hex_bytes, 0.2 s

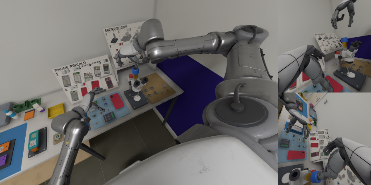R -59 347 487, 1 94 35, -98 -6 19, 69, tips 12 8 134, 25 93 135, 7 93 135, -11 44 71. L -216 519 372, 48 73 48, 9 50 -86, 104, tips 9 10 133, 25 -112 135, 7 -113 135, -11 -113 131. Base. Head -29 50. Camera 742, 0 77 64, 100 0 0

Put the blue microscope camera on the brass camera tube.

8228057F3800800800554800800800800800800800800800800800800800800800800800800000800800800800800800800800800800800800800800800800800
